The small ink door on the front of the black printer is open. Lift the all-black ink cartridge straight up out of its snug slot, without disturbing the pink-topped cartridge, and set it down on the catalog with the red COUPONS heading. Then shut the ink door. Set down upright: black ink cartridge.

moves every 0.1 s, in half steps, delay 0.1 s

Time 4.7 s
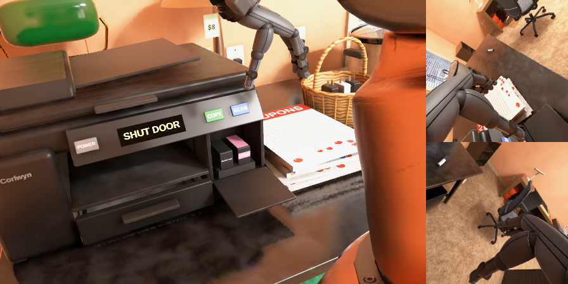C527 R632521313500600501592500539081t513490603i518589604m503590605r489590602e599429242 L520540383500600499408500462081t513510603i518411604m503411605r489410602e506430337

hold
Lm500501500
Li498500500m500516499r500509501
Li496500500m500537488r500536496
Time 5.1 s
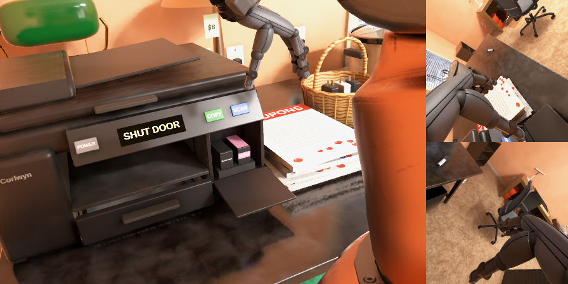C527 R632521313500600501592500539081t513490603i518589604m503590605r489590602e599429242 L520540383500600499408500462081t513510603i518411604m503412605r489410602e506430337

Li496500500m501546468r502553473
Lm502534464r502543457
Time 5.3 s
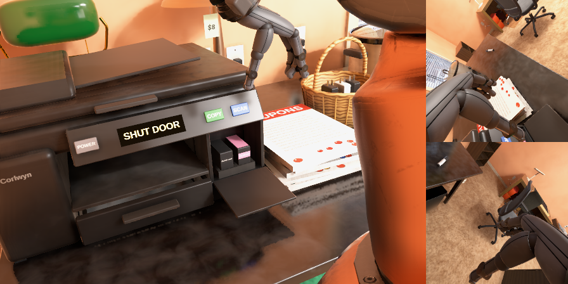C527 R632521314500600501592500539081t513490603i518589604m503590605r489590602e599429242 L520540383500600499408500462072t513510603i515411604m503440598r489436601e506430337

Lm501515474r502519463
Lm501504489
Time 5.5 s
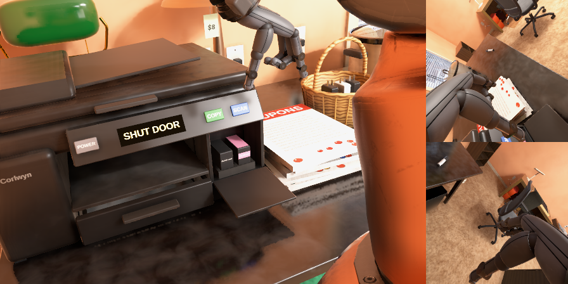C527 R632521314500600501592500539081t513490603i518589604m503590605r489590602e599429242 L520540383500600499408500462061t513510603i514412604m505462572r491466569e506430337

Lm500501494r500501494
Lt500499500i499502500m500500496r500499496
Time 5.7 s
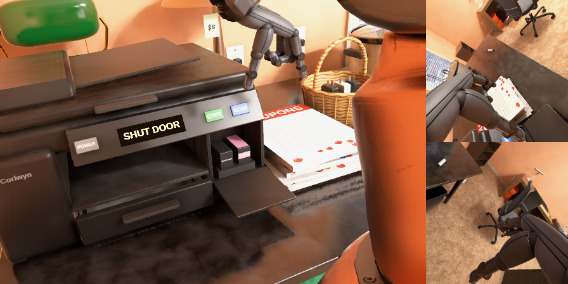C527 R632521314500600501592500539081t513490603i518589604m503590605r489590602e599429242 L520540383500600499408500462060t513511603i513412604m505464566r491467559e506430337

L500504496498506504500t500489501i499512501
L500510492496518512500t500484501i500512501
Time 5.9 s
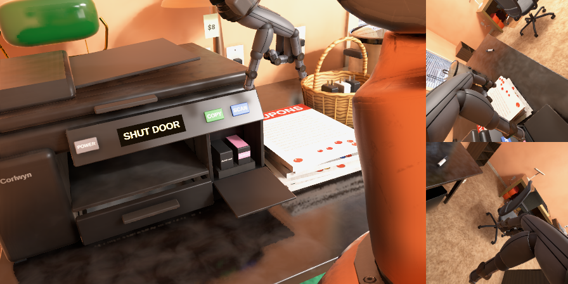C527 R632521314500600501592500539081t513490603i518589604m503590605r489590602e599429242 L520540383500600499407500462057t513509604i513415605m505464563r491467557e506430337

L497516486497530522500t500486501i500510500
L497522480495540528500t500488500i500509499
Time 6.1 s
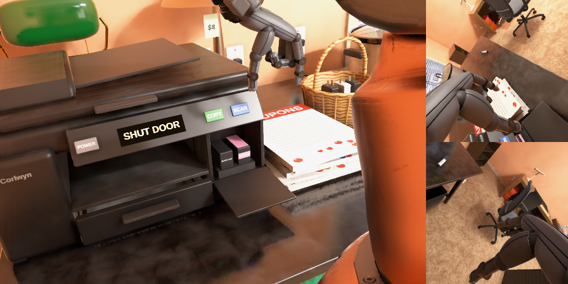C527 R632522314500600501592500539081t513490603i518589604m503590605r489590602e599429242 L520541382494600498405493471041t513498605i513425606m505463562r491466556e506430338

L497526478493546532500t500487500i500510500
L497526478491546534500t500489500i500511500
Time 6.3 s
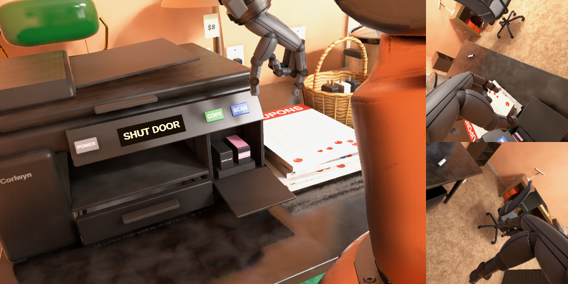C527 R632522314500600501592500539081t513490603i518589604m503590605r489590602e599429242 L519544380482598498402482487032t513491605i513430605m505463562r491466556e507430339

L495526480491546534500t500495500i500505500r500500499
L495528480493546534500t501484497i502516497m500500498r500500498
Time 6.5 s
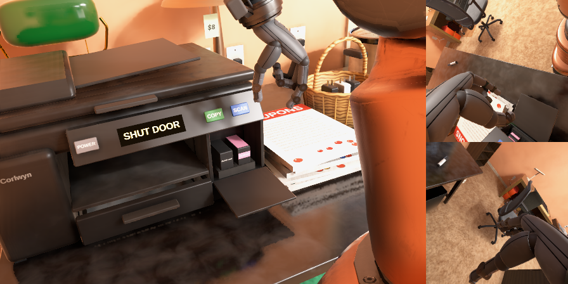C527 R632522314500600501592500539081t513490603i518589604m503590605r489590602e599429242 L518547378469595500405469505022t513484605i513437606m505464562r491466556e510431341

L493528482493548534500t500497499i500506499m501500500r501500500
L493528482491548534500t501487497i501514497m500500498r500500499
